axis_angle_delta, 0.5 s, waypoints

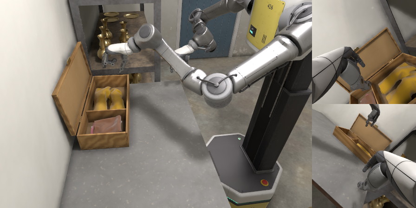R 464 -151 128, 24 5 -97, 95 20 24, 22, tips 14 24 134, 16 77 136, 7 47 80, -11 43 72. L 800 29 266, 35 -7 -94, -92 17 -35, 33, tips 13 -15 134, 17 -81 135, 6 -47 81, -11 -43 72. Base. Camera 710 924 742, -9 -78 -61, -99 12 0

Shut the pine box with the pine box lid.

right position: 0.0 0.0 0.0; thumb: 0.0 0.0 0.0; index: 0.0 0.0 0.0; middle: 0.0 0.0 0.0; ring: 0.0 0.0 0.0
left position: 3.7 -0.3 2.6; rotation: -0.17 -0.96 0.20 7.6; gripper: 2.1; thumb: 0.0 -0.7 0.0; index: 0.0 0.8 0.0; middle: 0.0 0.0 0.0; ring: 0.0 0.0 0.0
base: 0.0 0.0 0.0
